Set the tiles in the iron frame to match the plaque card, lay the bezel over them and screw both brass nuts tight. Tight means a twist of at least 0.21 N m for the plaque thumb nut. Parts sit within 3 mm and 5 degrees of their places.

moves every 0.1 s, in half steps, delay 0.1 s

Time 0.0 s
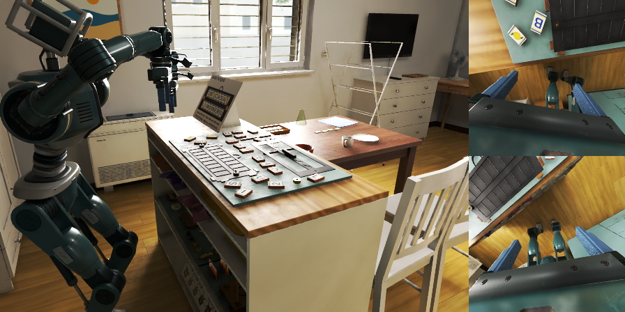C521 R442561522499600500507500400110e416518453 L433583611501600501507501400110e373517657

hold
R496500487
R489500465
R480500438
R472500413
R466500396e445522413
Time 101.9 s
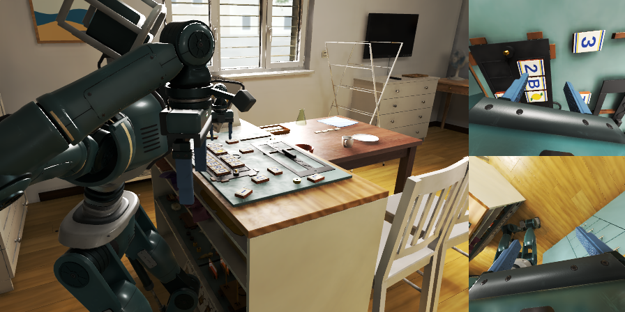C521 R484561372500600500492500400110e428539334 L483617613501600499599499514071e411549598

L465500618500520500500
L465502618500520500500
L467502613503520501500
L469502603503518501500e529514508
L478510576502514499500e526516507
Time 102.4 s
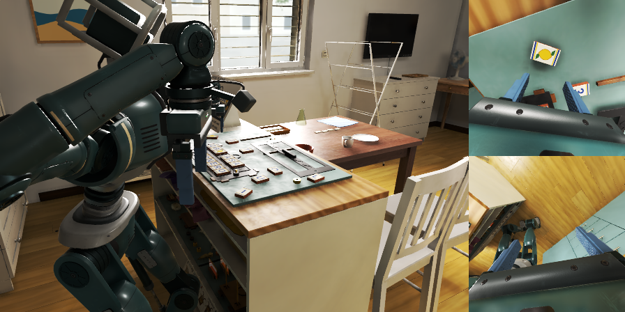C521 R484561372500600501492500400110e428539334 L472617643500600499600500496068e413549599

L488522544502510499500
L496524520
hold
hold
hold
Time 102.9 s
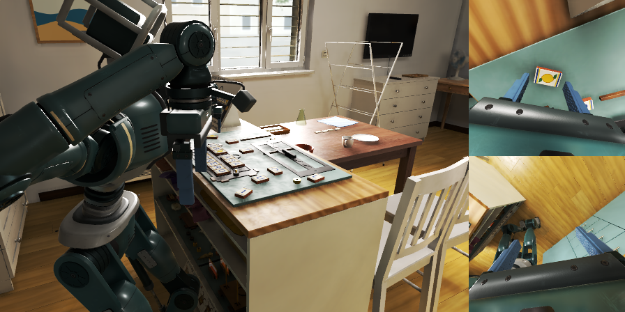C521 R484561372500600500492500400110e428539334 L469621652500600499600500490068e418552600

L500510500
L502522499503500501500
L502526499
L502524499
L502518499
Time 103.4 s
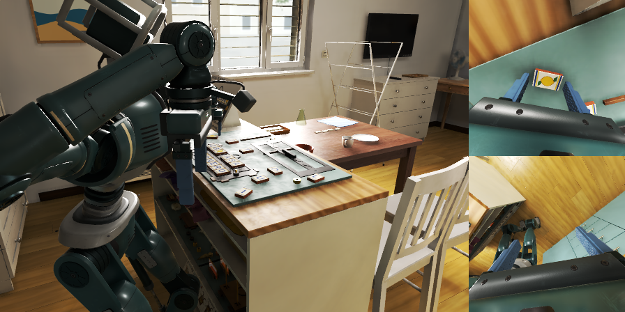C521 R484561372500600500492500400110e428539334 L469625652500600501600500490068e418552600

L502512499500498500482
hold
L500500500500500500500
hold
hold
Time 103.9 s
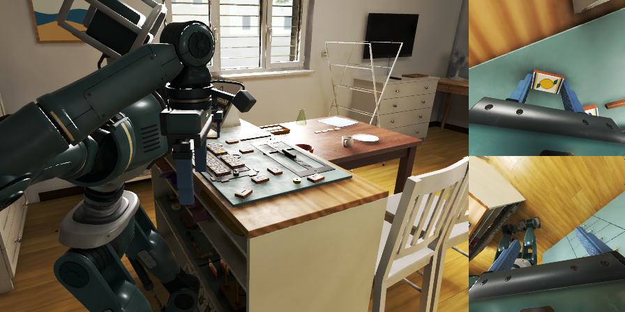C521 R484561372500600500492500400110e428539334 L470627652500600501600500491055e419552600

L500500500
L500496500500500500493
L501476497
L504454489500498500504
L513450455500492500500
L525460416500488500500e465490493
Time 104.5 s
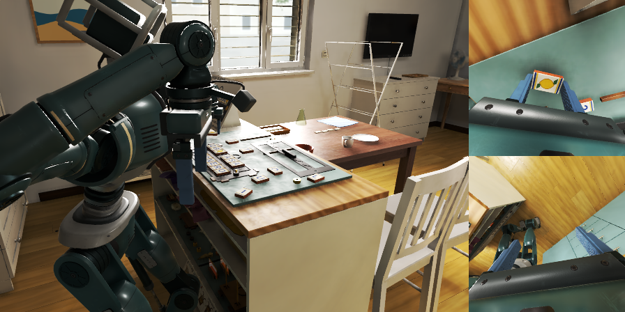C521 R484561372500600500492500400110e428539334 L470621650500600501600500492055e418551600

L535478386498484501500e467494492
L538492376498480501500
L541500372498480501500
L540500370497480499500
L540500370497480499500e515504504
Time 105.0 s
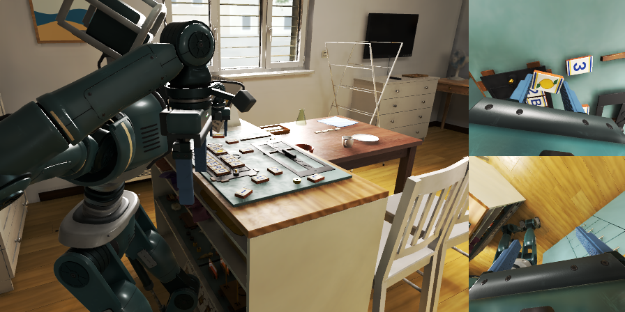C521 R484561372500600500492500400110e428539334 L481617620499600501600501508055e411548598

L541500372498480501500e526508507
L543500371500480500500e543512510
L541500372500480500500e548514512
L541498372497480499500e564518511
L540498375497480499500e580524507
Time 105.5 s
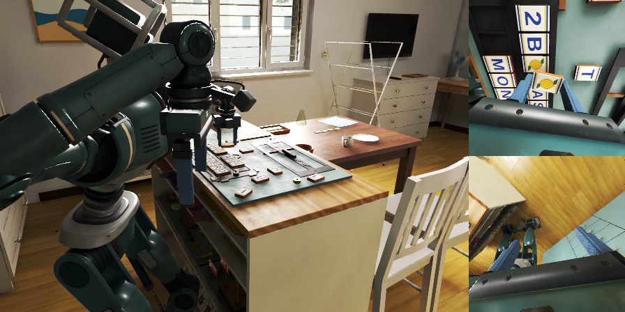C521 R484561372500600500492500400110e428539334 L494617582500600501596500528055e423551601

L541498372500480500500
L540500375500480500500
L538504383500482500500
L532510399500484500500
L521522434499488498500
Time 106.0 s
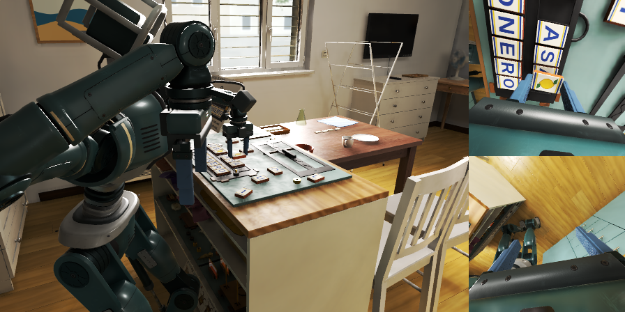C521 R484561372500600500492500400110e428539334 L505618551500600501590500544055e449559600

L510532466
L502524490
hold
hold
L500500500
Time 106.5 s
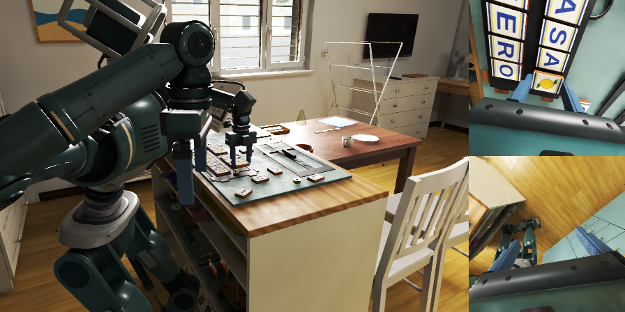C521 R484561372500600500492500400110e428539334 L507622547501600500589499546055e453561598

hold
L500504500498498501500
L500510500
L500514500
L500518500
L500518500
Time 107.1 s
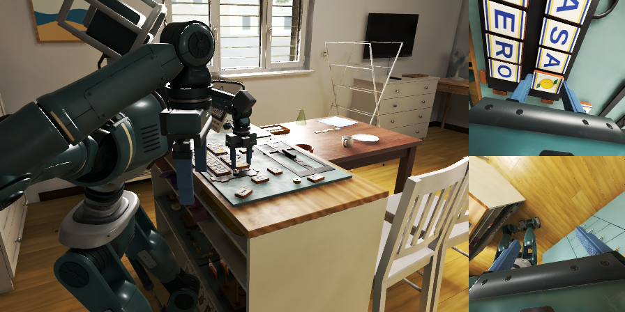C521 R484561372500600500492500400110e428539334 L507625547500600500588500547055e453561598

L500514500
hold
L500502500
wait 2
L500502500498500501515
L500502500498500501511
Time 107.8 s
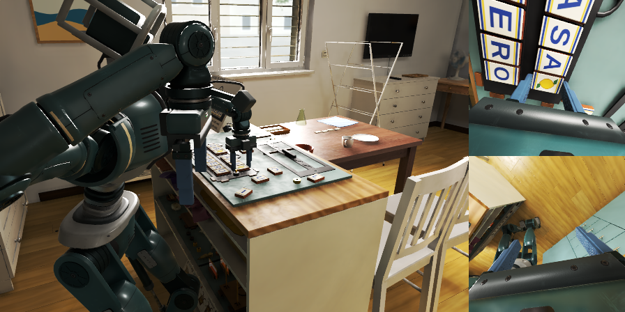C521 R484561372500600500492500400110e428539334 L507627547501600500588500547055e454562598

hold
hold
L500490500
L502468499
L520454495502498499500
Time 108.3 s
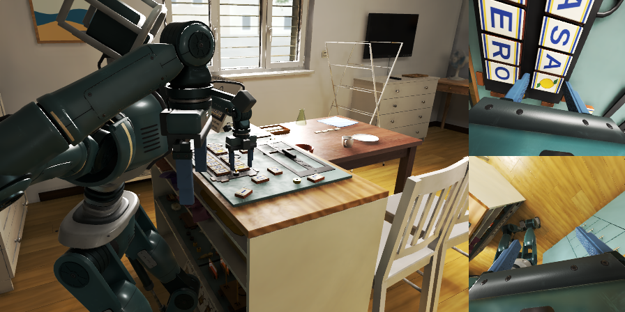C521 R484561372500600500492500400110e428539334 L507626547500600499588500547066e453562598

L550452484503496501500
L580464473501494502505
L602482467500494500500
L612494464500492500500e596512445
L614500461502492499497e594508437
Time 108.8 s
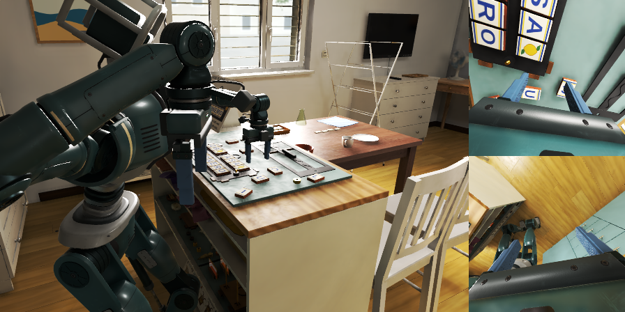C521 R484561372500600500492500400110e428539334 L528617540499600499586501552071e473564590

L614500461501492497500e589504431
L613500461501492497500
L615498462501492497500
L615500462501492497500
L610502465501492497500
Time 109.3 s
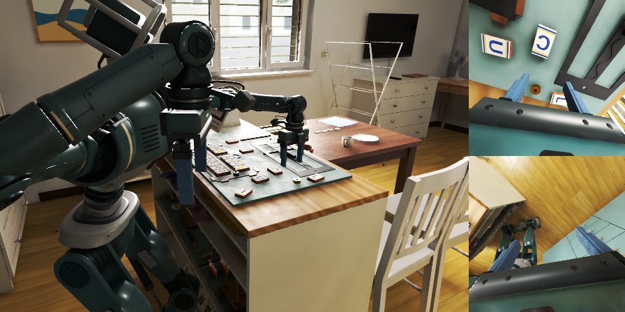C521 R484561372500600500492500400110e428539334 L559617531499600499581501558068e495565569

L598506469501494497500
L573514477501496497500
L541526488
L517526498501498497500
L505516502
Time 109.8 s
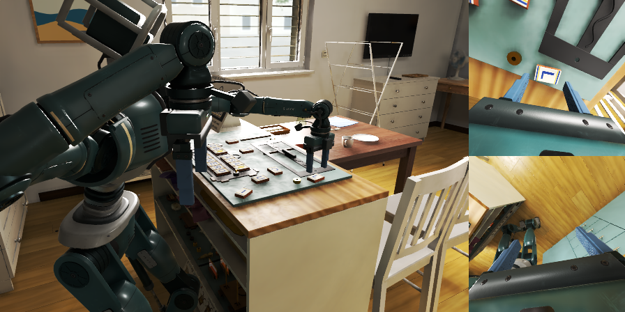C521 R484561372500600500492500400110e428539334 L574621526499600500579501561068e504565552

hold
hold
hold
L498512501
L496524502
L498528501
